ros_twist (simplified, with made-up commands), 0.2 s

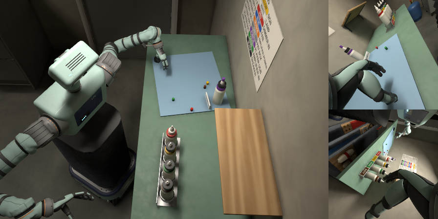R 405 -377 247, 84 9 -53, -11 99 0, 81, tips 13 -10 103, 18 89 104, 3 90 105. L 175 553 80, 1 0 -100, -92 39 -1, 58, tips 13 -4 104, 20 -75 105, 5 -75 106. Base. Camera 792 -420 1306, -29 47 -83, 85 53 0

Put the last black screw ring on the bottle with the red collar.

right_twist: {linear: {x: -0.002, y: 0.000, z: 0.000}, angular: {x: 0.00, y: 0.00, z: 0.00}}
right_gripper: {position: 0.081}
right_thumb: {thumb_x: 0.000, thumb_y: 0.000, thumb_z: 0.000}
right_index: {index_x: 0.000, index_y: 0.000, index_z: 0.000}
right_middle: {middle_x: 0.000, middle_y: 0.000, middle_z: 0.000}
left_twist: {linear: {x: -0.172, y: 0.159, z: -0.024}, angular: {x: -0.01, y: 0.00, z: 0.67}}
left_gripper: {position: 0.058}
left_thumb: {thumb_x: 0.000, thumb_y: 0.000, thumb_z: 0.000}
left_index: {index_x: 0.000, index_y: 0.000, index_z: 0.000}
left_middle: {middle_x: 0.000, middle_y: 0.000, middle_z: 0.000}
cmd_vel: {linear: {x: 0.000, y: 0.000}, angular: {z: 0.00}}
